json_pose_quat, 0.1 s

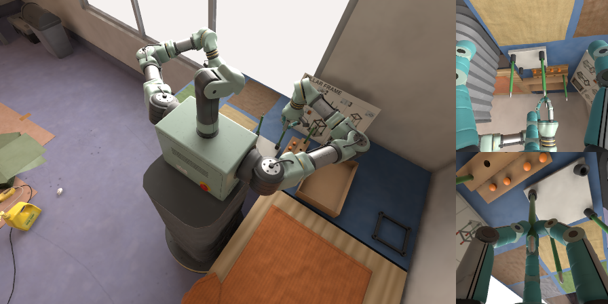R 454 -143 1008, 0 0 -100, -54 84 0, 5, tips 0 -11 146, 10 6 146, -8 5 146. L 453 231 1041, -10 -54 -84, 93 26 -27, 142, tips 0 82 147, 71 -41 147, -71 -41 147. Base. Camera -314 -267 1875, 47 26 -85, 58 -81 7
{"right": {"position": [0.454, -0.143, 1.008], "rotation": [0.000, 0.282, -0.959, 0.000], "gripper": 0.005, "thumb": [0.000, -0.011, 0.146], "index": [0.010, 0.006, 0.146], "middle": [-0.008, 0.005, 0.146]}, "left": {"position": [0.453, 0.231, 1.041], "rotation": [0.121, 0.551, 0.784, -0.259], "gripper": 0.142, "thumb": [0.000, 0.082, 0.147], "index": [0.071, -0.041, 0.147], "middle": [-0.071, -0.041, 0.147]}, "base": [0.000, 0.000, 0.000]}

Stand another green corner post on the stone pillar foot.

{"right": {"position": [0.454, -0.144, 1.002], "gripper": 0.024, "thumb": [0.000, 0.013, 0.130], "index": [-0.020, -0.011, 0.121], "middle": [0.021, -0.012, 0.121]}}
